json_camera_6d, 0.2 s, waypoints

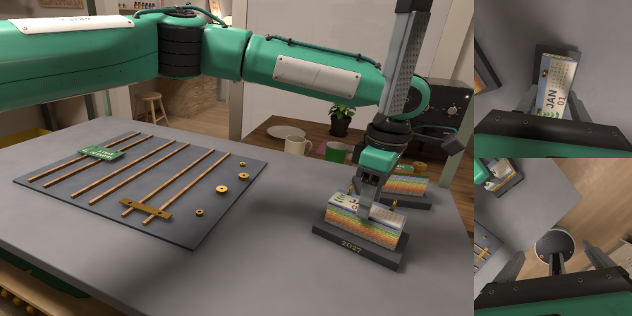R 157 -24 186, -4 90 43, 51 39 -77, 110. L 249 86 545, -4 90 43, -62 32 -72, 57. Base. Camera 387, 4 -90 -43
{"right": {"position": [0.157, -0.024, 0.186], "rotation": [0.857, -0.191, 0.479, 0.515, 0.387, -0.765], "gripper": 0.110}, "left": {"position": [0.249, 0.086, 0.545], "rotation": [0.782, 0.295, -0.549, -0.622, 0.317, -0.716], "gripper": 0.057}, "base": [0.000, 0.000, 0.000]}

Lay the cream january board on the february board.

{"right": {"position": [0.157, -0.024, 0.186], "rotation": [0.857, -0.192, 0.479, 0.515, 0.387, -0.765], "gripper": 0.110}, "left": {"position": [0.249, 0.088, 0.545], "rotation": [0.784, 0.296, -0.545, -0.619, 0.317, -0.718], "gripper": 0.072}, "base": [0.000, 0.000, 0.001]}
